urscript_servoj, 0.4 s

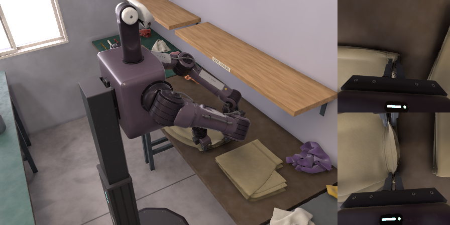R joints 59 13 -106 88 -52 -39 155, 380 37 19, 23 12 -97, 2 -99 -12, 7. L joints 72 -6 -123 44 -61 4 -33, 521 38 17, 0 13 -99, 0 -99 -13, 8. Torso joints 834. Base. Camera -278 -1021 1176, 33 73 -59, 89 -45 -7
servoj([1.0353, 0.2237, -1.8540, 1.5395, -0.9057, -0.6875, 2.7070]) # right
rq_move(239) # right
servoj([1.2652, -0.1057, -2.1494, 0.7648, -1.0722, 0.0772, -0.5785]) # left
rq_move(236) # left
set_torso([0.834])
set_base([0.000, 0.000, 0.0000])

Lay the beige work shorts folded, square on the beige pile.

servoj([1.0299, 0.2087, -1.8521, 1.5214, -0.9011, -0.6810, 2.7013]) # right
servoj([1.2649, -0.0922, -2.1502, 0.7730, -1.0675, 0.0743, -0.5816]) # left
rq_move(238) # left
set_base([0.000, 0.000, 0.0004])
